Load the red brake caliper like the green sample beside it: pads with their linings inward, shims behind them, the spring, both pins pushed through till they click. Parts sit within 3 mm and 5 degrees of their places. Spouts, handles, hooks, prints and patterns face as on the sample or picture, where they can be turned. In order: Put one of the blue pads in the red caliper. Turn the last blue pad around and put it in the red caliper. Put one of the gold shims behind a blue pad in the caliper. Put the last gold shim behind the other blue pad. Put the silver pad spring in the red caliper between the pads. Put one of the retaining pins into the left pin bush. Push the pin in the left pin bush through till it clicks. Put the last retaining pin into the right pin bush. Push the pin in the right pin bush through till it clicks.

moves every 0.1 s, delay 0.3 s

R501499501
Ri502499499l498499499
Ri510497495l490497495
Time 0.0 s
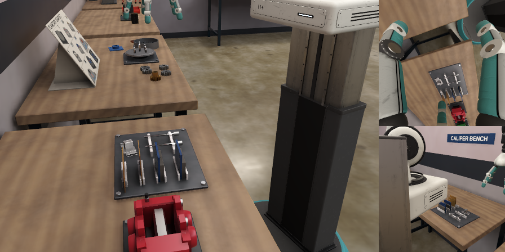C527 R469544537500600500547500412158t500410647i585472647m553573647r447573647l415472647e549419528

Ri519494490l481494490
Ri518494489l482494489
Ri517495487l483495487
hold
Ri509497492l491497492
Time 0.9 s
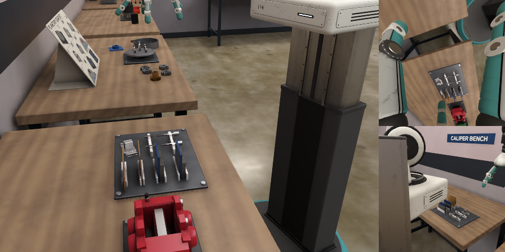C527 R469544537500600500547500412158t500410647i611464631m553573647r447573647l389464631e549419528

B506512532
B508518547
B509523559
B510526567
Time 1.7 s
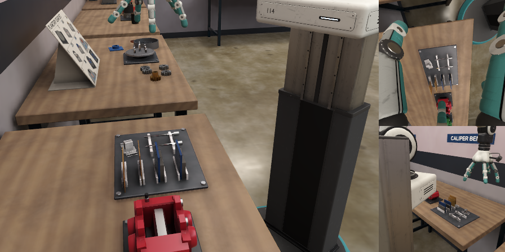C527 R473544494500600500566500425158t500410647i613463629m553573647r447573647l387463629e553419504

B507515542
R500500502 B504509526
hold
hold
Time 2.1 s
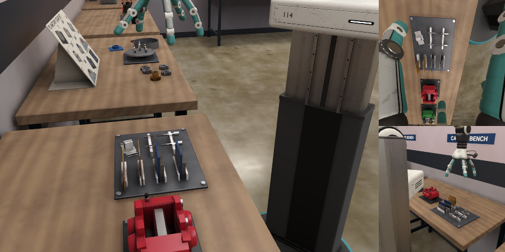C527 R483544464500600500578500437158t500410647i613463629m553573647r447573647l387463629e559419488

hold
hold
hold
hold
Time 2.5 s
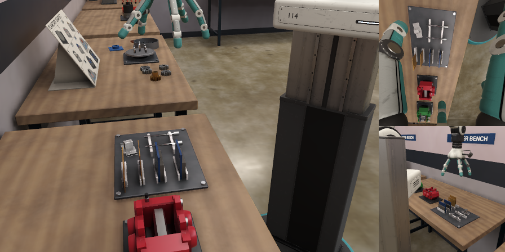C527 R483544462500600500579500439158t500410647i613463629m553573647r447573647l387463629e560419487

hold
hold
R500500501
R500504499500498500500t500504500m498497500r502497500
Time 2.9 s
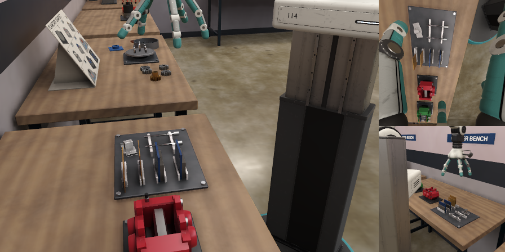C527 R483544462500600500579500439158t500410647i613463629m553573647r447573647l387463629e560419487

R500509496500496500500t500507500m496494500r504494500
R499514494500494500500t500510500m494492500r506492500
R498517493500493500500t500510500m494492500r506492500
R498519493500492500500t500508500m494492500r506492500
R498519493500492500500t500506500m494492500r506492500
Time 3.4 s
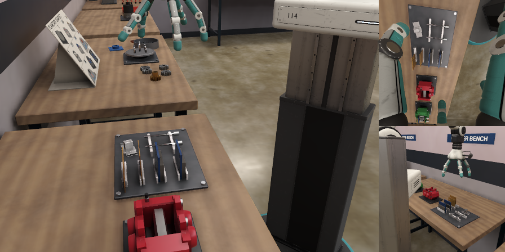C527 R483547461500600500581500442152t500416647i613463629m549568647r451568647l387463629e557420485

R499519492499492500500t500505500m494491500r506491500
R499518492499492501500t500506500m494491500r506491500
R499518493500492501500t500507500m494491500r506491500
R498518493500493500500t500508500m493491500r507491500
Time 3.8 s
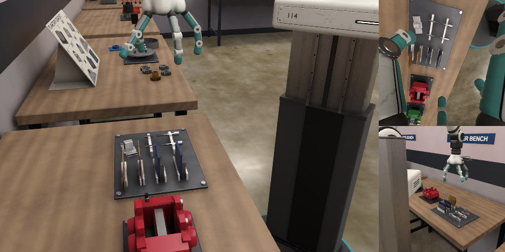C527 R482555457501600501587500452128t500427647i613463629m542558647r458558647l387463629e551424482

R498519492500493500500t500508500m493491500r507491500
R498519492500492500500t500508500m493491500r507491500
R499518493500492500500t500508500m493491500r507491500
R499518493499492500500t500508500m493491500r507491500
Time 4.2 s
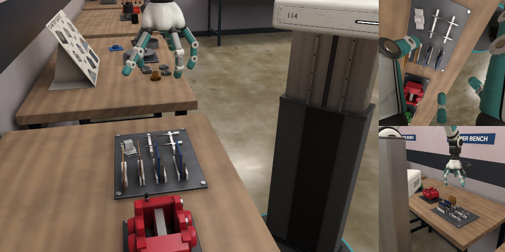C527 R481564453500600500592500462104t500436647i613463629m534547647r466547647l387463629e545428478

R499518493499492501500t500508500m493491500r507491500
R499518493500492501500t500509500m493490500r507490500
R498518492500493500500t500510500m493490500r507490500
R498519492500493500500t500511499m493490499r507490499
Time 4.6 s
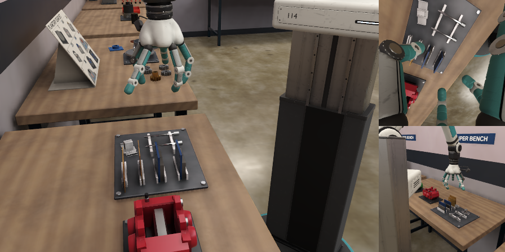C527 R480572450501600500596499473079t500446647i613463629m526536647r474536647l387463629e540432475

R498519492499492500500t500511499m493491499r507491499
R499518493499492500500t500511500m493491500r507491500
R499518493500492500500t500511500m493491500r507491500
R498518491500492501500t500511500m497496500r503496500
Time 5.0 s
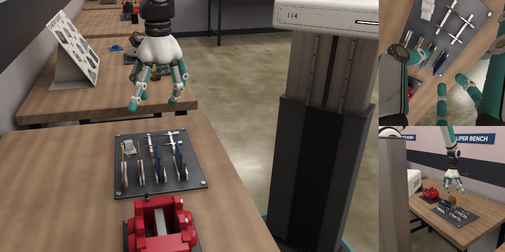C527 R479581446500600500599500485051t500459647i613463629m517524647r483524647l387463629e535438471

R498517490500492501500t500511500m497496499r503496499
R498516489500492500500t500511500
R497516489499492500500t500503499m498497499r502497499
R497515487499492500500t500509495i497501502m494490495r506490495l503501502
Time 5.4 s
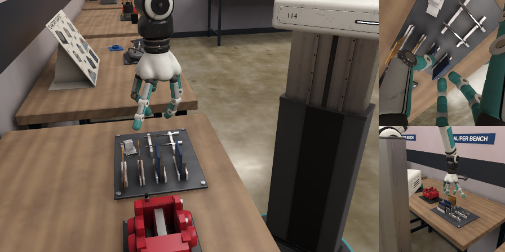C527 R478589442500600500600500497028t500473647i613463629m511516647r489516647l387463629e530443467

R497514486500492500500t500502500i499500500m500499500r500499500l501500500
R497512486500493500500t500501502
R497510488499494501500t500500502
R498507490499495501500t500506497i500500501m497496498r503496498l500500501
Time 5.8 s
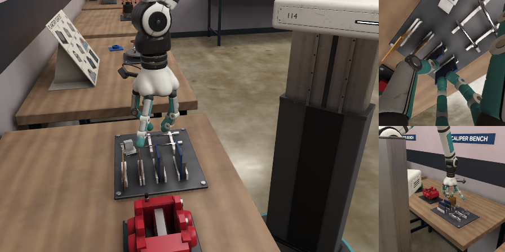C527 R477595437501600500600499507016t500481645i612463630m508512645r492512645l388463630e528448464

R499503495500497500500t500501500i501500500m500501501r500501501l499500500
Rm501502501r499502501
R500499501t500498502
hold
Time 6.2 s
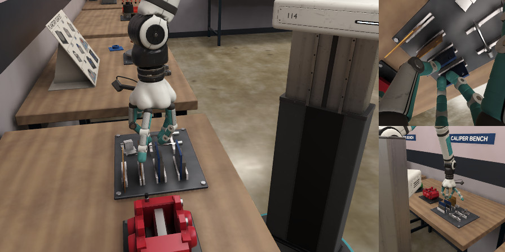C527 R475600432500600500599500517014t500484645i613463629m509511645r491511645l387463629e526453460

hold
hold
R501499501
R501498502
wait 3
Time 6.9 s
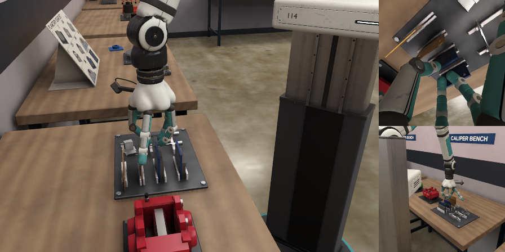C527 R475600432500600500598500517017t500484647i613463629m510513646r490513646l387463629e526453460

R501504500
R502509500
R502513500
R502514500
R501512501
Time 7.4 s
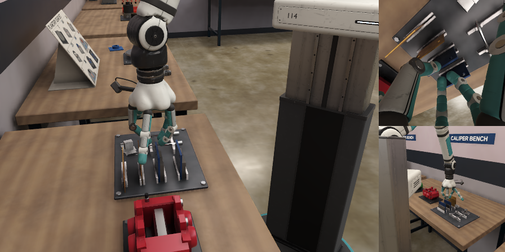C527 R475601432500600500598500517017t500484647i613463629m510513646r490513646l387463629e525455460

R501510501
hold
R501501501
Rt500502500m499499500r501499500
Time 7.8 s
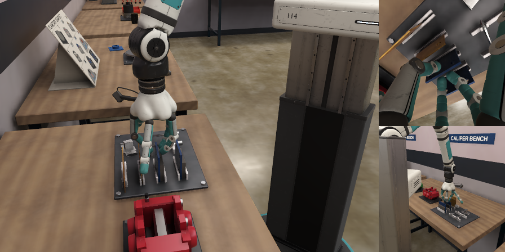C527 R476607431501600500598499517017t500484647i613463629m510513646r490513646l387463629e523459458

Rt500505500m497496500r503496500
Rt500505500
Rt500505500m497496500r503496500
Rt500505500m497496500r503496500
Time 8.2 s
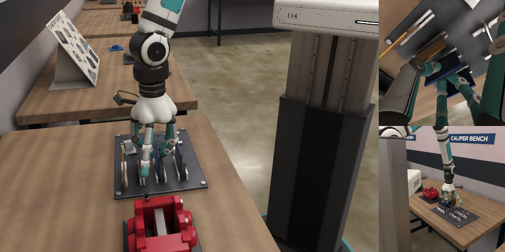C527 R476608431500600500598500517015t500485647i613463629m509513647r491513647l387463629e523459458

Rt500505500m497496500r503495500
Rt500501500m496495501r503497500
Rt500505496i499501501m496496496r504496496l501501501
Rt500510493i496501504m494492493r506492493l504501504
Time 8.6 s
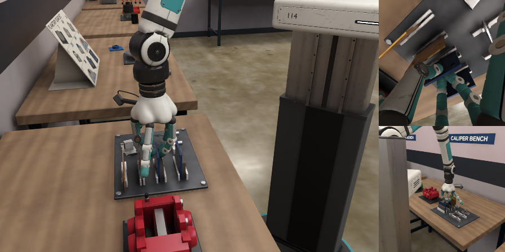C527 R476608431500600500598500517006t500490647i613463629m507509647r493509647l387463629e523459458

Rt500514491i493502506m492490490r508490491l507502506
hold
Ri494502505l506502505
Ri494502505m492490493l506502505
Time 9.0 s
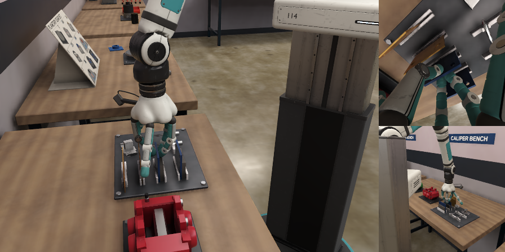C527 R476608432501600500598499517003t500491646i611464631m506508647r494508647l389464631e523459458

Ri494502505l506502505
hold
hold
hold
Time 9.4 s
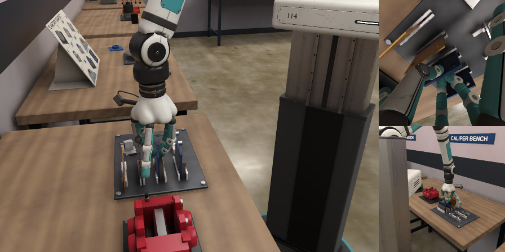C527 R476608432500600500598500517002t500492646i603466637m506508647r494508647l397466637e523459458

hold
hold
R501497500
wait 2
R500499501
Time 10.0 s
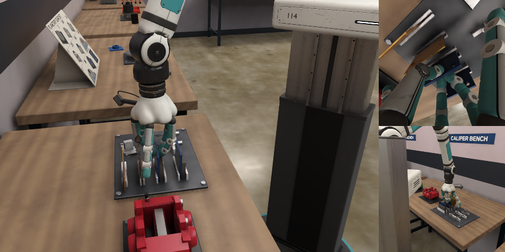C527 R476608431500600500598500517002t500492646i600467640m506508647r494508647l400467640e523459458

R500496501t500519488m489486489r511486489
R501489501t500522484m487484486r513483486
R501480501
R501470501m487483486
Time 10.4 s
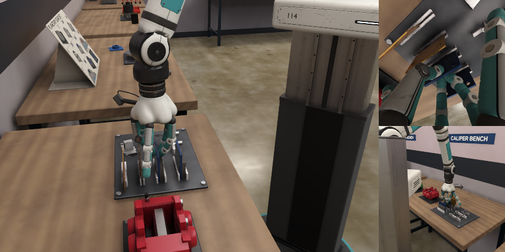C527 R476608431501600500598499517002t500492646i600467640m506508647r494508647l400467640e523459458

R500460500r514482485
R500449498
R501449487
R501457468500499499500
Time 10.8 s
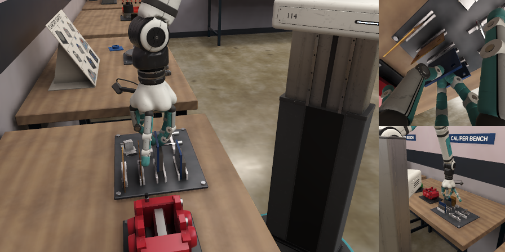C527 R475596431500600500598500517002t500493646i600467640m506508647r494508647l400467640e527450461

R501473451
R501489442501500498500
R501499439
R501500438500500498500
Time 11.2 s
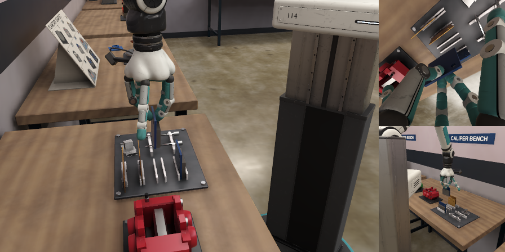C527 R475578419501600500598499518001t500493646i600467640m506508647r494508647l400467640e535444459

R501500439499500498500
R501501440499500498500
R501502443499500498500
R501502449
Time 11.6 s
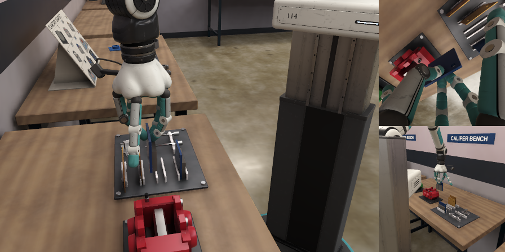C527 R476579392504600501598496518001t500493646i600467640m506508647r494508647l400467640e534455446

R501502462500500499500
R501500476
R500499488
hold
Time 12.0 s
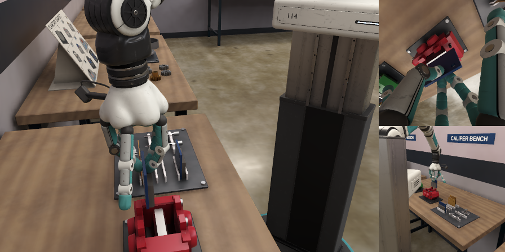C527 R476580370506600502598493518001t500493646i600467640m506508647r494508647l400467640e534470436

hold
hold
hold
Rm488484487
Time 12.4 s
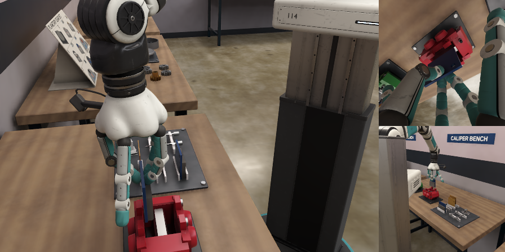C527 R476581367507600502598493518001t500493646i600467640m506508647r494508647l400467640e534473434

R500499502
hold
hold
hold
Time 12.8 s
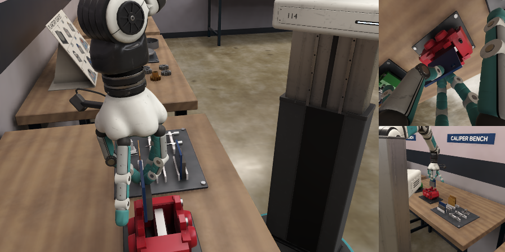C527 R476581367507600501598493518001t500493646i600467640m506508647r494508647l400467640e534473434

R500503502
R500508502499500500500
R500512502
R501514502
R501516502
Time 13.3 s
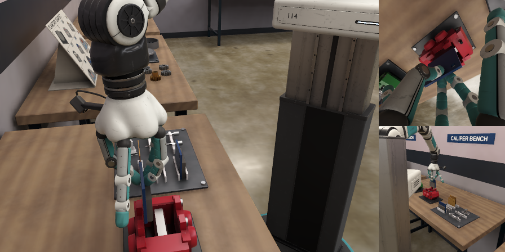C527 R476583367507600501598493518001t500493646i600467640m506508647r494508647l400467640e534474434

R500517501
R501521502r515482484
R501523502
R501519501
